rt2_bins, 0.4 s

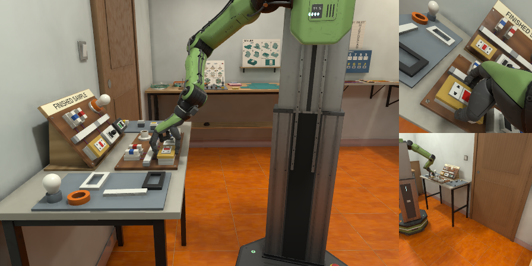R 225 -481 844, 2 0 -100, 32 -95 0, 51, tips 15 12 124, 23 78 125, 6 78 125, -10 43 56. Base. Camera 1120 -71 1200, -91 -29 -28, -30 95 -1

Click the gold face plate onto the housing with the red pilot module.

0 128 128 139 127 128 128 158 128 128 128 128 128 128 128 128 128 128 128 128 128 128 128
